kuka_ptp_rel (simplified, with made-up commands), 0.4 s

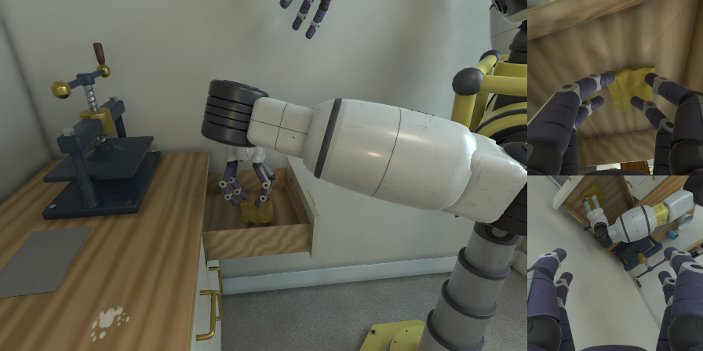R joints 159 10 -122 81 -27 60 136, 654 87 1360, 39 42 -82, -20 91 37, 202, tips 29 -117 235, 29 116 235, -29 116 235, -29 -116 235. L joints 101 22 -112 80 -76 83 -96, 767 204 730, -9 11 -99, -86 -50 2, 63, tips 29 75 235, 29 -13 235, -29 -38 234, -29 50 234. Torso joints 483. Camera 82 948 1350, 56 -69 -46, -78 -62 -1

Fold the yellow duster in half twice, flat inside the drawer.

L: PTP_REL {A1 0.86, A2 3.15, A3 0.28, A4 5.12, A5 -0.94, A6 -2.31, A7 5.08}
L: GRIP(63.5)
